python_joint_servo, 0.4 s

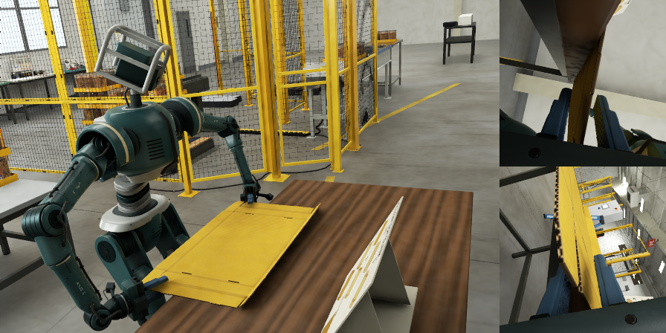R joints 35 73 -111 84 31 75 -81, 267 -298 0, 42 91 0, 1 0 100, 28. L joints 18 74 -88 82 23 75 -75, 274 308 1, 41 -91 1, -1 0 100, 28. Torso joints 427. Base. Camera 1063 -1251 730, -42 85 -30, 90 42 -9
right.servo_j([0.608, 1.276, -1.936, 1.473, 0.546, 1.310, -1.421])
right.gripper.move(0.028)
left.servo_j([0.321, 1.284, -1.537, 1.428, 0.405, 1.301, -1.313])
left.gripper.move(0.028)
torso.move(0.427)
base.move(0.000, 0.000, 0.000)

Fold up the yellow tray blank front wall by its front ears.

right.servo_j([0.515, 1.315, -1.951, 1.533, 0.542, 1.338, -1.532])
left.servo_j([0.225, 1.319, -1.556, 1.484, 0.430, 1.318, -1.428])
